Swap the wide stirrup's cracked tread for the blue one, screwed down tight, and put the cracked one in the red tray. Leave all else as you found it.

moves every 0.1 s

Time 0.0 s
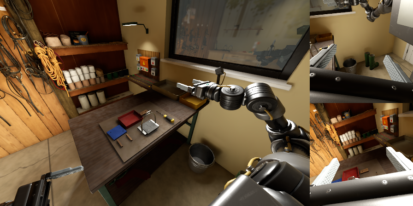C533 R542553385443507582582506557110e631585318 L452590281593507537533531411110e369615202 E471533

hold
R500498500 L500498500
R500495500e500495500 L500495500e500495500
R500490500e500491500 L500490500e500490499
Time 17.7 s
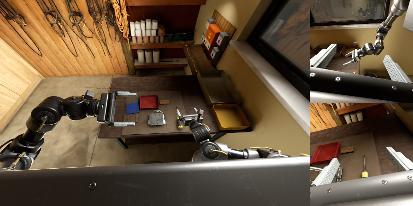C555 R555661347489540591599501512110e621625263 L484594310599511507504526403110e375614266 E498555

R496537477513503501500 L511537524494482503500
R496537477513502501500 L510538523494482503500
R496536478513502501500 L510537523494483503500
R495536478512503501500 L510537523494483503500
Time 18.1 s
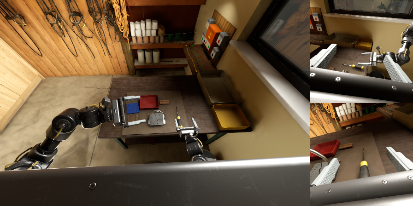C555 R553677338492521597600500508110e609634251 L488610320594516531528518406110e383624258 E498555

R496532480511503500500 L509537521495483503500
R497527483509502500500 L508539519495483503500
R498520488506501500500 L506540516494483504500
R499512492504501500500e479506489 L504541514494483505500
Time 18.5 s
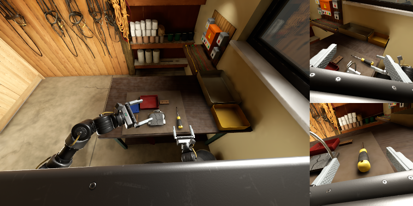C555 R552689330494507600600500506110e594640245 L492627328583524551550512414110e396634249 E498555

R500506496 L503542513494483505500
L503542512494483505500
L503542511493483505500
L503542512493483504500
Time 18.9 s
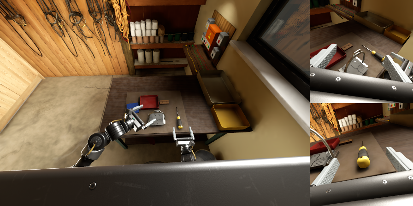C555 R552690329495506600600500505110e591641243 L493645334566535567568509428110e412641237 E498555

L504539511493484503500e526506488
L504537509493484503500e495499513
L503535507494483503500e483496531
R499500501 L504534503494483502500e492497536
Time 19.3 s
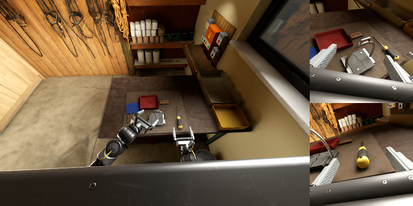C555 R552690329495506600600500505110e591641243 L495662338547545576584505445110e415641240 E498555

L507531498495483501500e507499534
L510527494496482501500e521501529
L512525491496481500500e534503522
L513524490496481500500e544504511
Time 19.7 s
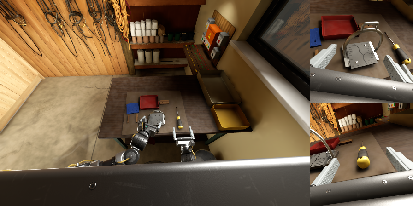C555 R552690329495506600600500505110e591641243 L499674335526551582595503468110e422641252 E498555

L513524491496482500500e550504502
L513524491496482500500e551502500
L512523491496483499500e549500497
L510519492497485499500e544498493
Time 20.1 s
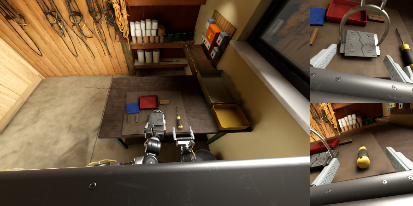C555 R552690329495506600600500505110e591641243 L504685331505555583600501494110e443642252 E498555

L507514493498489499500
L504509496498493500500
L501504498
L500501499499499500500
